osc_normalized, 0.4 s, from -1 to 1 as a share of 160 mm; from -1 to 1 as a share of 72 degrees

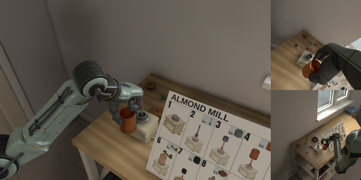R 470 -267 193, 1 0 -100, 99 -17 1, 50, tips 20 21 149, 31 89 150, 8 90 150, -13 51 68. Camera 24 -589 727, 66 42 -62, 49 -87 -6

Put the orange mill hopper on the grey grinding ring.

[0.392, 0.007, 0.407, 0.003, -0.002, 0.009, 0.40, 0.000, 0.000, 0.000, 0.000, 0.000, 0.000, 0.000, 0.000, 0.000, 0.000, 0.000, 0.000]
